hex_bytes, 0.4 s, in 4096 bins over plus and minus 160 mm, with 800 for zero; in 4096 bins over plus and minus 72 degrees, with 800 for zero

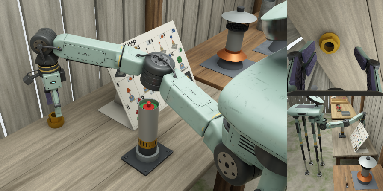R -299 651 897, 1 100 -1, 42 -1 -91, 78. Base. Camera 740, 1 56 83, 100 -2 0

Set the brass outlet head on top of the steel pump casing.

7CB7BE85280180C7C6598800800800
